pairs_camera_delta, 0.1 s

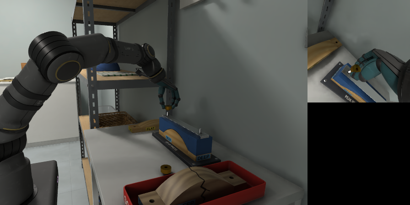R 55 13 778, -1 98 20, 92 -7 40, 22, tips 13 21 104, 17 55 105, 3 56 105. Base. Camera 1118, 1 -98 -20

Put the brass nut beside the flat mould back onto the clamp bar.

position x=+0 y=+2 z=+1 rotation rx=+0.4 ry=+0.5 rz=-0.1 grip=-15 thumb thumb_x=+1 thumb_y=+16 thumb_z=-4 index index_x=+0 index_y=-10 index_z=-3 middle middle_x=+1 middle_y=-6 middle_z=-2 | base forward=+0 left=+0 turn_left=+0.0
